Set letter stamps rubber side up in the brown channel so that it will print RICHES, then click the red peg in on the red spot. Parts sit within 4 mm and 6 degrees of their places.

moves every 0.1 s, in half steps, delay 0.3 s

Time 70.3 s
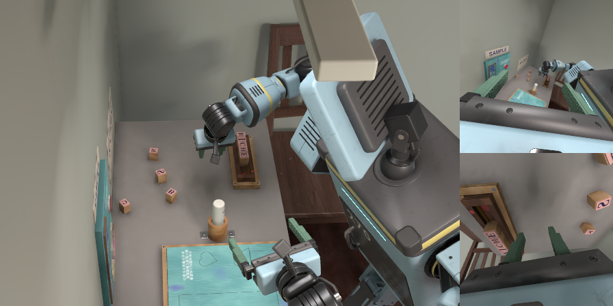C542 R498867655490592539404500474047e570805673 L527756480465518592592492537110e588808413

R412526478501484502500
R435530485501488502500
R465526493501492502500
R486516497
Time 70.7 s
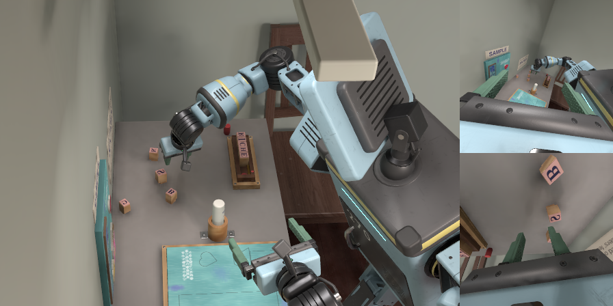C542 R473869648483591539409500459047e545796667 L527756480465518592592492537110e588808413

hold
hold
hold
hold
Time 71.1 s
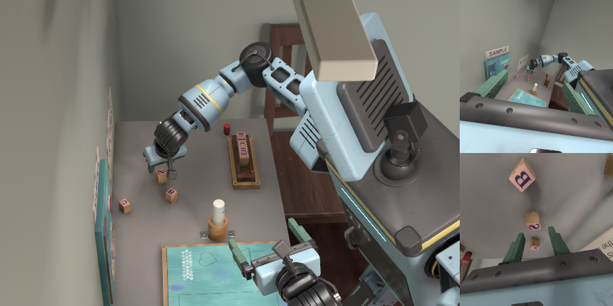C542 R464874646480590538412500453047e535790662 L527756480465518592592492537110e588808413

hold
R502504499500498500494
R503506501
R502512503
R502518503
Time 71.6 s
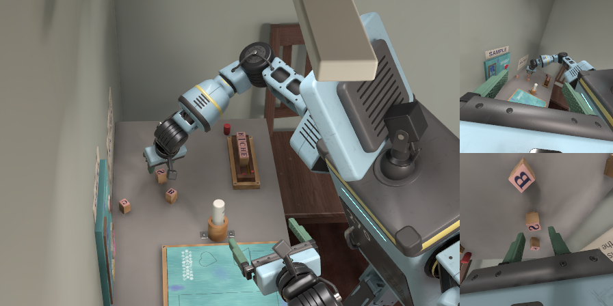C542 R464874646480590538412500453047e535790662 L527756480465518592592492537110e588808413

R500522504
R499522505500500500497e494506494
R500518504
R499512503
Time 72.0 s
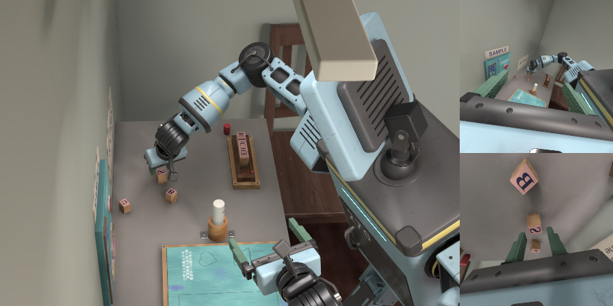C542 R464876646480590538412500452041e534790661 L527756480465518592592492537110e588808413

hold
R500504500
R500502500
R500500500500500500479
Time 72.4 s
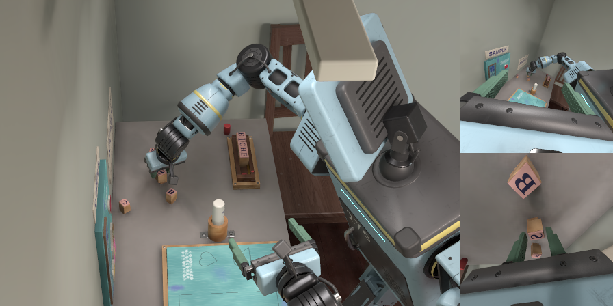C542 R464880647479590538412500452038e533791660 L527756480465518592592492537110e588808413

hold
hold
hold
hold
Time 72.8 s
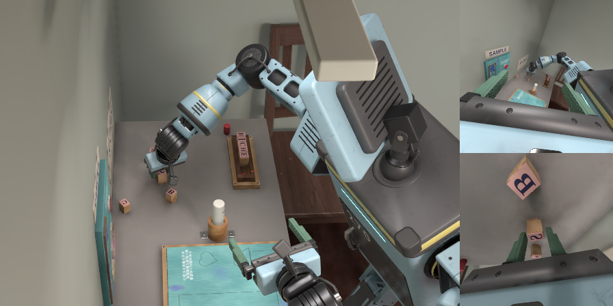C542 R464881647480590538412500452033e533791660 L527756480465518592592492537110e588808413

hold
R500490500
R500476500498502501500
R504452500495510508500
R512434500489522516500
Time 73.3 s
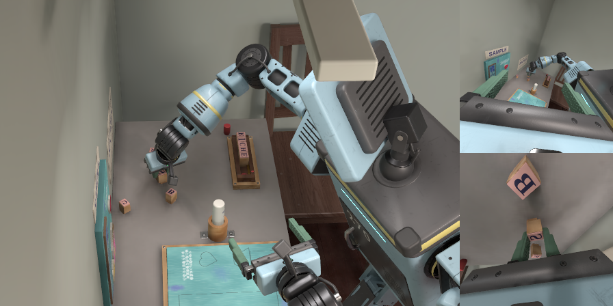C542 R464880647480590538412500452026e533791660 L527756480465518592592492537110e588809413

R522436501481538527500e574532538
R532450499472552535500e586542535
R540472502462562539500e595548530
R542492501457564537500e598560521
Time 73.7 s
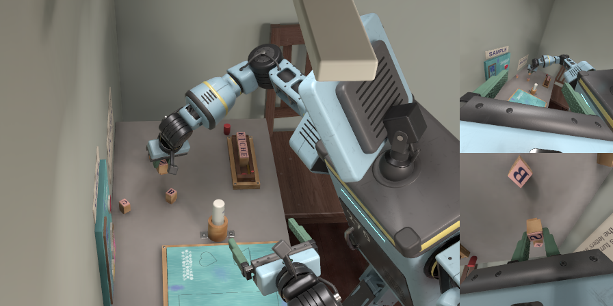C542 R466869647476591535408489463026e541794665 L527756480465518592592492537110e588809413

R544500499451566531500e598560512
R546500498448566526500e596564501
R546500498446566518500
R547500500444564512500
